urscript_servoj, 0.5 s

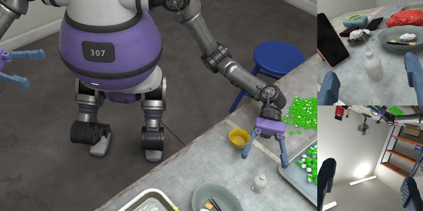R joints 41 33 -21 111 -65 65 -43, 445 -80 332, -2 100 -7, -100 -3 -5, 100. L joints -7 29 38 95 -96 50 -55, 494 563 80, 96 -17 -24, -17 -98 0, 100. Torso joints 146. Camera 994 308 863, -65 -7 -76, -11 99 0
servoj([0.7178, 0.5782, -0.3714, 1.9398, -1.1280, 1.1379, -0.7575]) # right
rq_move(0) # right
servoj([-0.1246, 0.5027, 0.6627, 1.6621, -1.6797, 0.8762, -0.9582]) # left
rq_move(0) # left
set_torso([0.146])

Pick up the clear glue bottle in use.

servoj([-0.0262, 0.4774, 0.5887, 1.5466, -1.7033, 0.8439, -1.0326]) # left
rq_move(76) # left
